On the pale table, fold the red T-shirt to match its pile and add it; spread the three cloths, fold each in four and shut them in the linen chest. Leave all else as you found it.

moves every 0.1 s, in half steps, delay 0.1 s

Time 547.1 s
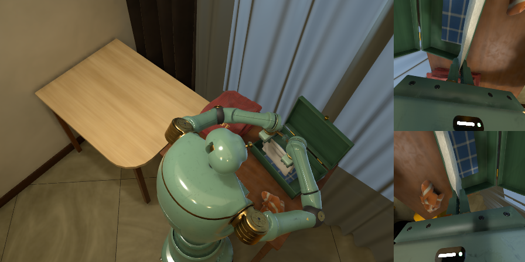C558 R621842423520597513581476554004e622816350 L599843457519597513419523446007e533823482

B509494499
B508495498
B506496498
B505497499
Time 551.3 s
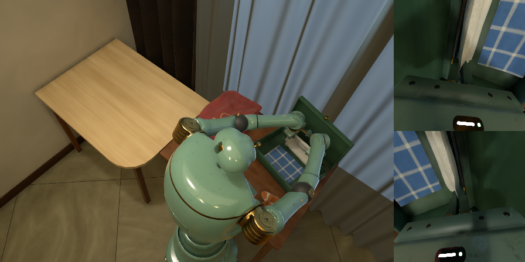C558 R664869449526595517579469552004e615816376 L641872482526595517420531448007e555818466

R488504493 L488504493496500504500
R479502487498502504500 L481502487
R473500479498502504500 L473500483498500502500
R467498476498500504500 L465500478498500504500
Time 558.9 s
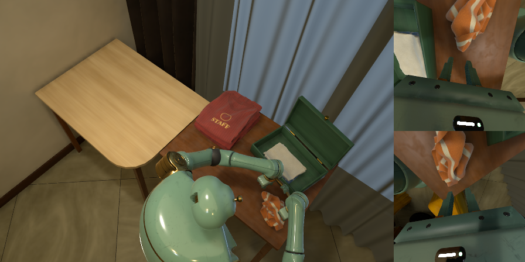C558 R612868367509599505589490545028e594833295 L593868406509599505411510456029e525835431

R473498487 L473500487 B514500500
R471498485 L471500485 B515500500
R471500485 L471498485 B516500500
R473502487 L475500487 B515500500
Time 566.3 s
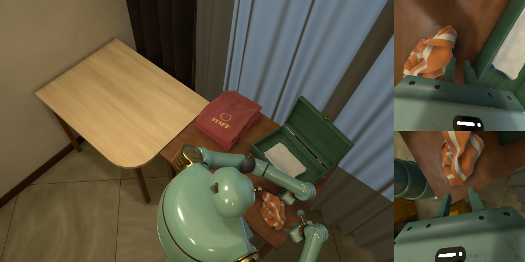C558 R616881356478591536585500552040e593846274 L613885401477593530565492575020e560824413

L492538506500504502500
L488536509500504502500
L488532507498504502500
L488528505
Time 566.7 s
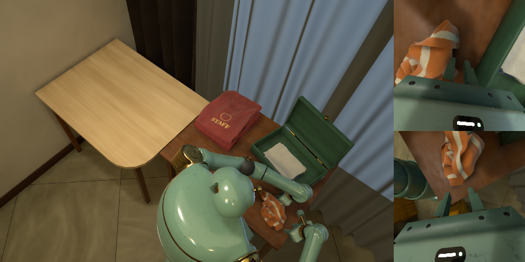C558 R616881356478591536585500552040e593846274 L611892402476592530568494573020e559826412

L488524501
L486520499
L488514497
L490508498
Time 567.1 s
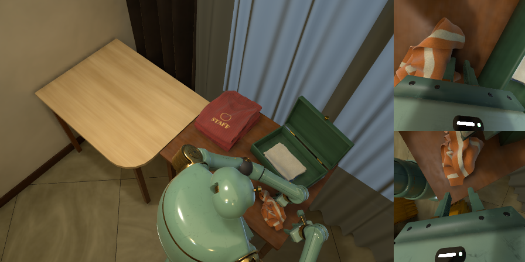C558 R616881356478591536585500552040e593846274 L609897402476592530568494573020e557828412

L494504498
hold
hold
hold
R500500498500496498500 L504488500500496498500
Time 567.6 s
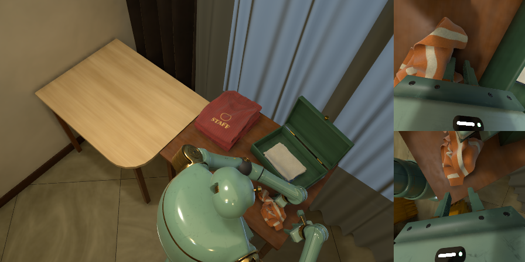C558 R616881356478591536585500552040e593846274 L608898402476592530568494573020e556830413

R500500498502494498500 L508474500500494496505
R502500500504490498500 L510460500498490494500
R502500500506486496497e496506504 L512452499496484492500
R502498500506482496500 L508456500498478492500
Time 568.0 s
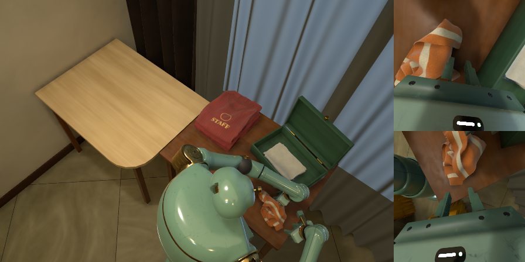C558 R616881356477590537582498557040e593846274 L610892402478594527563493577025e556828415

R502500500508480494500 L502468502500472492500
R502500502508478494500 L500476502500468490500
R500500502508476494500 L496478506499466488503
R502500504508476492500 L494480508500466490500
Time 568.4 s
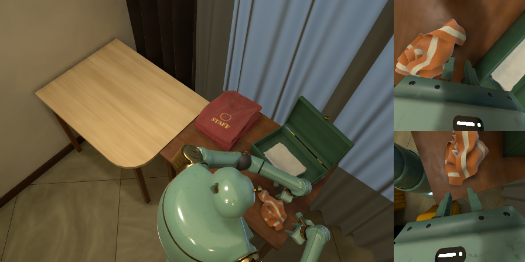C558 R617882356475589538570490571037e593847275 L610884402480596521541489590028e556827422

R504502504510478492500 L492484508500466490500
R502502502510478492500 L492486506500466490500
R502502502508476492500 L490488506500466490500
R502500502508476494500e496504510 L490490508502466490500
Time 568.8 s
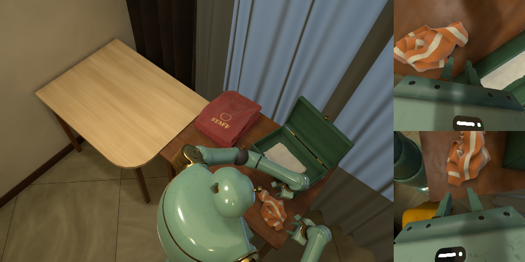C558 R617882357474588539558482580037e592847276 L609881404483597516519487597028e554827426

R502500502508478494500 L492494508502466490503
R502502502508478492500 L492496506500466492500
R502502502510478492497 L492498504500466492500
R502502502510480494500 L494498504500466492500
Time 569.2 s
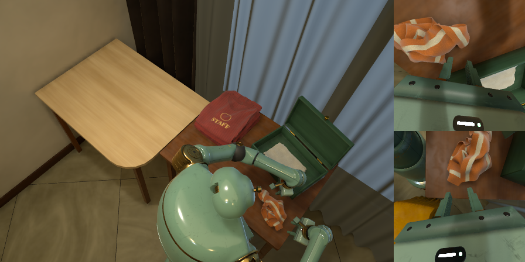C558 R618882357471587540540473588034e592848278 L607880406487598512489486598031e550827432

R502502502508480494500 L494498506500466494500
R502502504508480492500 L494498506500464494500
R502502502508480492500 L494498506500464494500
R502504502508480494500 L492498504500464494500
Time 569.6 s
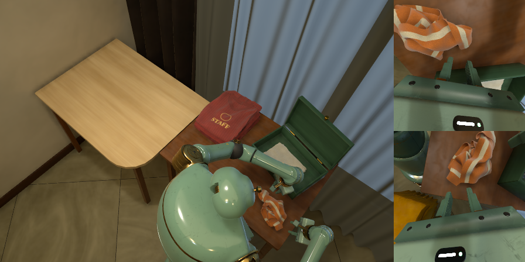C558 R619883358470586540524466591034e592848279 L606880407489599509463488592031e548827436

R502504502508480494500 L492498504500466494500
R502502502510480494500 L494500504500466494500
R502502502510480494500 L496500504500466494500
R502504502508480492500 L494500504502466494500
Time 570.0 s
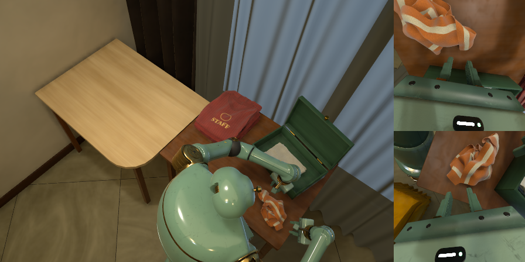C558 R619884358468585541510460591034e592848280 L605880408491599506442490581031e546827438

R502504502508478492500 L494498504502464494500
R502504502508478492500 L494500504500464494500
R502504504510480492500e495506512 L496500504500464494500
R502504504512480491500 L496500502500466496500
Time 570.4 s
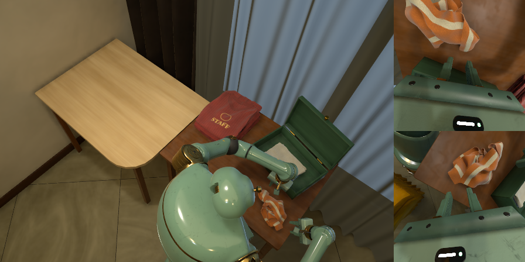C558 R620885359466585541491454588034e592849282 L604880409495600505420493560031e543828441

R500504504512478491497 L496502502498466496500
R500506502512478491500 L494504502498464498500
R500506502512478491500 L494504504500464498500e490508502
R500506502512478491500 L496506502500464496500
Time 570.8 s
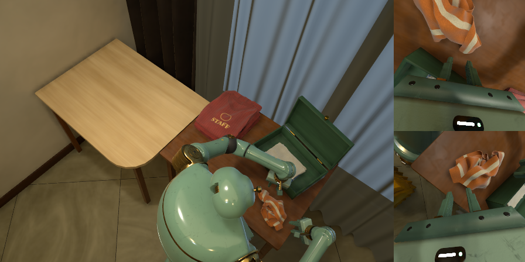C558 R620886360464583543474447581031e591850283 L603881410496600503407496537031e542828443

R502506504510480492500 L496506502500464496500
R502506504510480492500 L496506502498466498500
R502506502512478491500 L496508502498466498500
R502506502512478491500 L496510502500464496500
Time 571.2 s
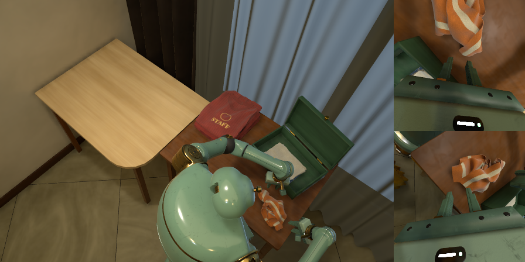C558 R621888360463582543458443571031e591850285 L602883410498600501401498511031e540830444

R500506502512480491500 L498508502500466496500
R500506502508484494500 L498506502500474498500
R500504502506490496500 L498506500498482500500
R500500502504494498500 L498504498498490500500
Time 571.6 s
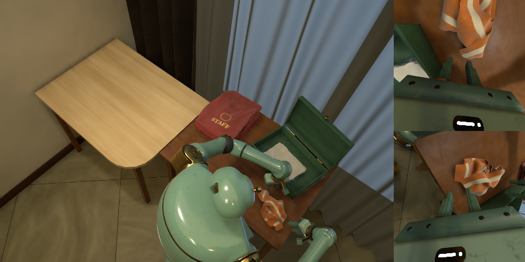C558 R621889361461581544448441562031e590850286 L602884410500600500400500491031e538830444

hold
hold
L500498500
hold
hold
hold
L500498500
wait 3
L498500498
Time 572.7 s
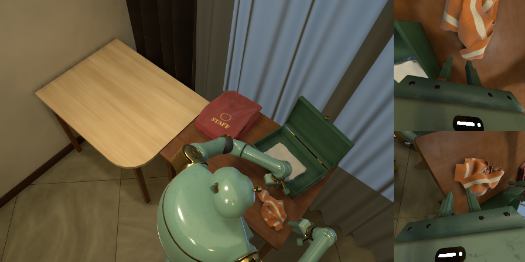C558 R621889361461581544446441560031e590850287 L602884410500600500401500489031e538831444

L498506496
L496510496
L496510496502498500500
L496508498502498498497
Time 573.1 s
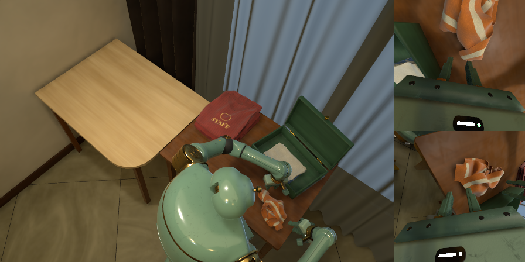C558 R621889361461581544446441560031e590850287 L602886410500600500401500488031e538831443

L496508496
L496510496
L498510496500498500500
L498510496
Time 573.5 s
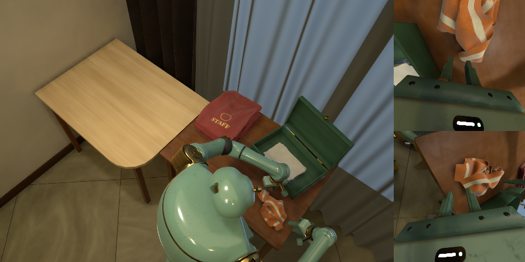C558 R621889361461581544446441560031e590850287 L601888409500600501401500487028e537833443

L496510496
L496510498
L496510498
L496510498500498500500
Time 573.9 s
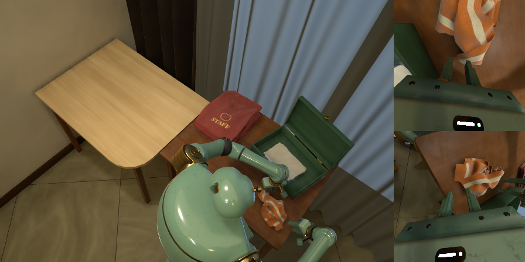C558 R621889361461581544446441560031e590850287 L601891409500600500401500487028e537834442

L496510496
L498510496
L498510498
L498510500
